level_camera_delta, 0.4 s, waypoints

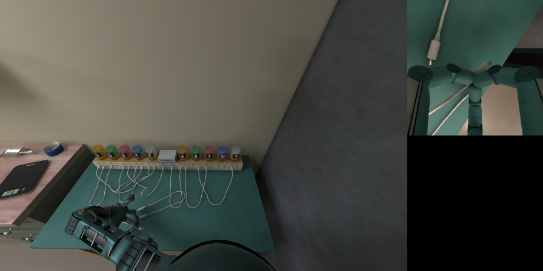R -310 756 185, 57 81 -14, 18 -29 -94, 2, tips 0 -10 137, 6 3 133, -10 6 137. Base. Head 17 43. Camera 801, 0 68 73, 100 0 0

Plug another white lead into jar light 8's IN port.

R500495500500500499498t500509494i494496497m511494492 B500500500 E499500
